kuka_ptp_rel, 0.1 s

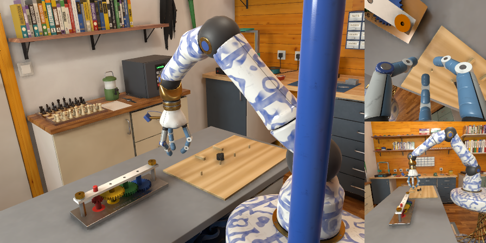R joints -34 36 -31 92 21 59 68, 531 109 118, 0 0 -100, 33 -94 0, 35, tips 0 -25 147, 22 13 147, -22 14 146. Torso joints 506. Base. Camera -392 524 573, 85 -41 -33, -46 -89 -7

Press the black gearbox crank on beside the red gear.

PTP_REL {A1 2.81, A2 0.17, A3 -0.16, A4 -0.22, A5 0.39, A6 0.16, A7 -2.21}
GRIP(36.0)
